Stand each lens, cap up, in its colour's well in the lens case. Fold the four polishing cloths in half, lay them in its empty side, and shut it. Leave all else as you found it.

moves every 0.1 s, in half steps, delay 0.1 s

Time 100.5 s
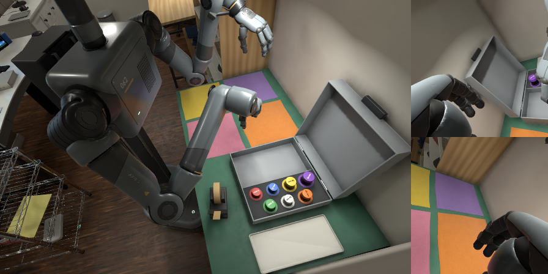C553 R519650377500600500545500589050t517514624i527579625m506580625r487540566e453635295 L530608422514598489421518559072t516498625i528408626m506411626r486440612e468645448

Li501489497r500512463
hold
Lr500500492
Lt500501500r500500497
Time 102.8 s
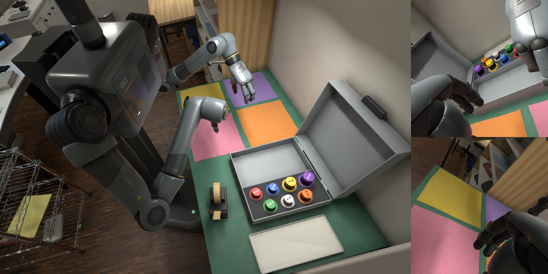C553 R488666388500600500510500600050t516513624i527580625m506580625r487540566e441641293 L518657415507599491448512585072t517496624i528409625m506408625r487460567e428652452

R442542523500480500500i500501500 L463564481508522505500i500504500m500504500r500500501e470494504
R440544524501478502500t500499500i500501500m500501500 L465564481508524505500t500496500i500503500m500504500r500499500e474496504
R441544526501480502500 L465562481507524503500t500486499i500507500m500508500r500500497
R440544524500480500500t500499500i500501500m500501500 L464562482505522504500t500497500i500503500m500504500r500501500
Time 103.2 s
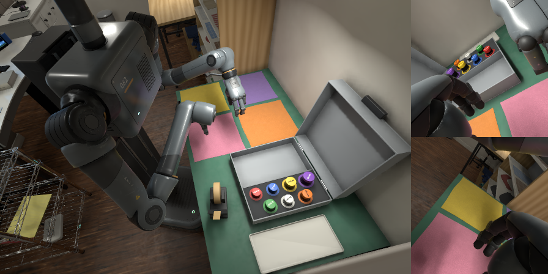C553 R477674392500600500496500600051t516513624i527581625m506581625r487540566e437643293 L510669411504600495462506592061t517491624i527414625m506413624r487460567e420651453

R443544522500480500500m500501500 L466560483505522504500t500500499m500502500r500501501
R453542519500482500500 L473556486507520503500t500506500i500501500m500501500r500500502
R469540514500488500500 L482550490504512502500m500501500
R480536510t500501500m500499500 L490544495t500501500
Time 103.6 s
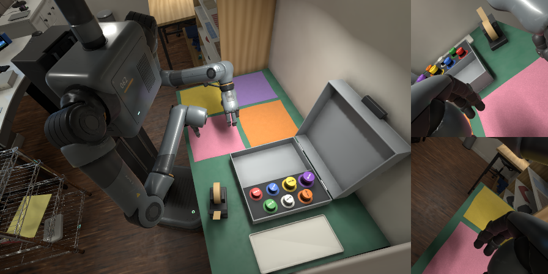C553 R464685398500600500480500598053t516512624i527581625m506582625r487540566e434644295 L502684408500600500479500598053t517487623i527418625m506418624r487460567e417650456

R490536503i500499500 L493538497i500501500
R497534499i500500499m500499500 L497534499500500500500t500499500i500502500m500501500e492500491
R499536498t501504500i500498500m500498500 L500534500t500496500m500502500r500500499
R500532500t500501500i500499500m500499500e489506504 L502532499t500499500m500501500r500499500
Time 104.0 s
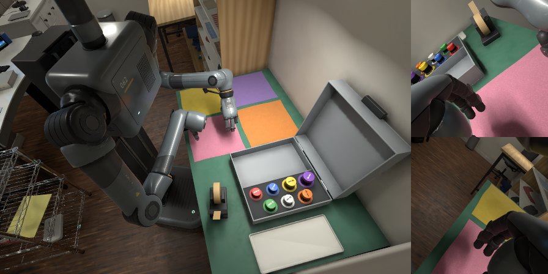C553 R462693399500600500479500598052t516513624i527581624m506581625r487540566e432645296 L501693407500600500479500598051t517487623i527419625m506419624r487460567e415649455

R500520500 L500520500
Rt500499500 Lr500500501
R500500500
hold
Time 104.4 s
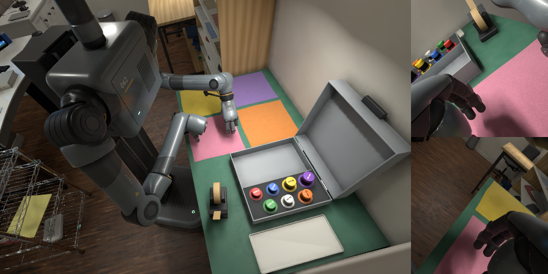C553 R462697399500600500479500598050t517514624i527580625m506580625r487540566e431646296 L501696407500600500479500598050t517486623i527420625m506420624r487459567e415650455

R502502499 L500502500
R503514501 L502514499
R502526503 L502526496
R500524504 L502526496
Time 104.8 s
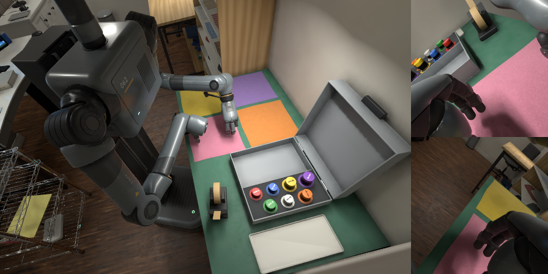C553 R462699399500600500479500598050t517514624i527580625m506580625r487540566e431646297 L502699407500600500479500598050t517486623i527420625m506420624r487460567e415650455

R501518502 L502518499
R500512500 L500512500
R498508501 L500508500
L500504500
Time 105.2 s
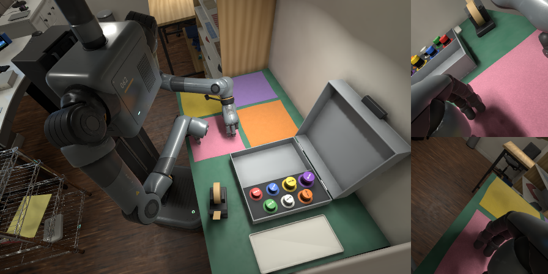C553 R462702399500600500479500598050t517514624i527580625m506580625r487540566e431647298 L502702406500600500479500598050t517486623i527420625m506420624r487460567e416650455

R500502500
hold
hold
R500502500 L498502501
R500504500 L498504501
